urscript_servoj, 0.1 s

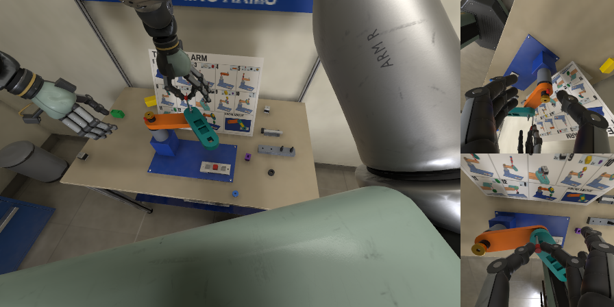R joints 124 -9 -125 67 -69 46 -96, 585 36 1112, -1 -5 -100, -18 -98 5, 6, tips 0 -12 145, 23 78 145, 0 12 146, -23 78 145. L joints 130 61 -125 106 -65 31 -29, 529 284 1109, 9 -40 -91, 98 22 0, 65, tips 0 42 145, 23 -40 147, 0 -40 147, -23 -40 147. Torso joints 771. Base. Camera 121 -12 1482, 49 -11 -86, -22 -98 0
servoj([2.1621, -0.1585, -2.1887, 1.1707, -1.1975, 0.7963, -1.6800]) # right
rq_move(242) # right
set_thumb([0.000, -0.012, 0.145]) # right
set_index([0.023, 0.078, 0.145]) # right
set_middle([0.000, 0.012, 0.146]) # right
set_ring([-0.023, 0.078, 0.145]) # right
servoj([2.2763, 1.0652, -2.1732, 1.8427, -1.1268, 0.5485, -0.5020]) # left
rq_move(124) # left
set_thumb([0.000, 0.042, 0.145]) # left
set_index([0.023, -0.040, 0.147]) # left
set_middle([0.000, -0.040, 0.147]) # left
set_ring([-0.023, -0.040, 0.147]) # left
set_torso([0.771])
set_base([0.000, 0.000, 0.0000])

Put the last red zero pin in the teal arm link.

servoj([2.1543, -0.1506, -2.1803, 1.1848, -1.1886, 0.7724, -1.6659]) # right
rq_move(255) # right
set_thumb([0.000, -0.004, 0.141]) # right
set_middle([0.000, -0.001, 0.141]) # right
rq_move(123) # left
set_index([0.023, -0.041, 0.147]) # left
set_middle([0.000, -0.041, 0.147]) # left
set_ring([-0.023, -0.041, 0.147]) # left
set_base([0.000, 0.000, 0.0004])
